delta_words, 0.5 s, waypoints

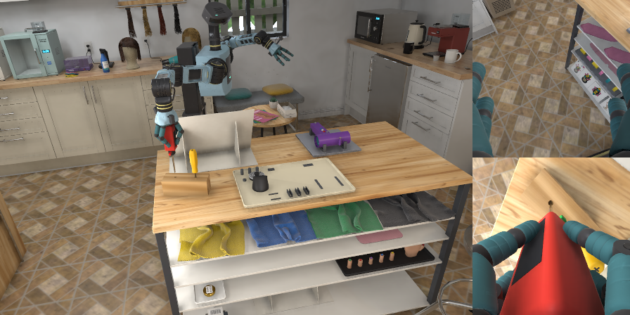R -296 558 1240, -1 100 1, 78 0 63, 18, tips 19 -17 129, 19 18 130, -19 18 130, -19 -17 130. L 296 477 2228, 73 61 -31, -39 0 -92, 112, tips 19 66 131, 19 -66 131, -19 -66 131, -19 66 131. Base. Camera 793, -3 46 89, 100 6 0

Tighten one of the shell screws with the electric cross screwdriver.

R right 22 up 12 away 7 close 15t499525488i501460473m501460473r500540473 L away 1 tipaway 0t500500500r500500500 B500500500
